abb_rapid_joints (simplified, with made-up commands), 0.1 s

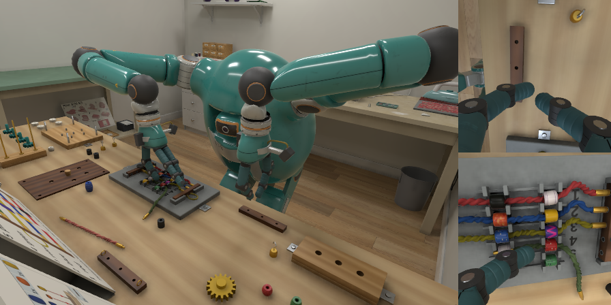R joints 118 56 -79 120 95 -76 0, 417 -35 41, 0 14 -99, 1 99 14, 84, tips 0 -9 143, 12 82 143, -12 103 128. L joints 149 90 -114 131 -69 77 62, 381 243 93, -7 0 -100, 100 0 -7, 48, tips 0 9 145, 12 -9 146, -12 -103 128. Torso joints 359. Base. Camera 851 517 434, -73 -54 -42, -60 80 4
T_ROB_R: MoveAbsJ [117.6,55.5,-79.3,119.7,95.2,-75.9,0.3], v10, fine, tool0;
T_ROB_R: g_MoveTo 84.3;
T_ROB_R: Set_thumb [0.0,-8.6,143.5];
T_ROB_R: Set_index [11.5,82.0,142.9];
T_ROB_R: Set_middle [-11.5,103.5,128.4];
T_ROB_L: MoveAbsJ [149.1,90.0,-114.4,130.8,-69.0,76.6,62.0], v10, fine, tool0;
T_ROB_L: g_MoveTo 48.1;
T_ROB_L: Set_thumb [0.0,9.2,145.2];
T_ROB_L: Set_index [11.5,-8.5,146.3];
T_ROB_L: Set_middle [-11.5,-103.4,128.0];
Set_torso [359.5];
Set_base [0.0,0.0,0.0];

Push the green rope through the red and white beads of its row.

T_ROB_R: MoveAbsJ [118.7,54.7,-78.5,118.1,96.8,-77.0,-0.3], v100, fine, tool0;
T_ROB_R: g_MoveTo 85.3;
T_ROB_R: Set_thumb [0.0,-10.0,144.3];
T_ROB_R: Set_index [11.5,81.9,142.8];
T_ROB_R: Set_middle [-11.5,103.5,128.6];
T_ROB_L: g_MoveTo 48.4;
T_ROB_L: Set_thumb [0.0,9.1,145.2];
T_ROB_L: Set_index [11.5,-8.4,146.3];
T_ROB_L: Set_middle [-11.5,-103.5,127.9];
